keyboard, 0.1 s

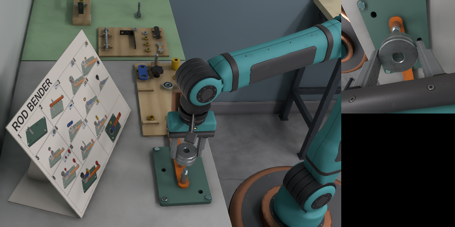R 109 786 753, 0 100 0, -99 0 -13, 55. Camera 899, 6 66 75, 100 -9 0

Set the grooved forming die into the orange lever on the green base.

> f2 s2 x13
